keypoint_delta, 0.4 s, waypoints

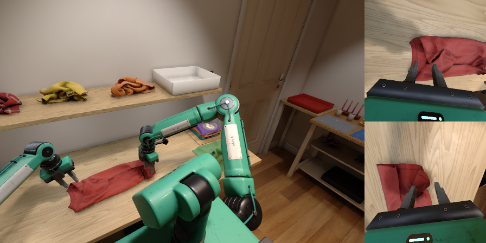R -126 688 683, 0 100 1, 65 1 -76, 46. L -451 673 561, 24 96 15, 81 -28 51, 34. Base. Camera 757, 3 51 86, 100 -7 0

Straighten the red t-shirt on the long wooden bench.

R499542499509501502497499492 L500500500 B500500500
